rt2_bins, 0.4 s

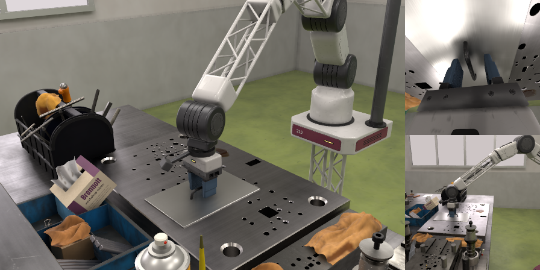R 1016 301 77, 0 0 -100, 0 -100 0, 45. Camera 1603 1054 632, -57 -72 -39, -78 62 -2

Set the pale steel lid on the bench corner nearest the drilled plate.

0 128 128 128 128 128 128 241
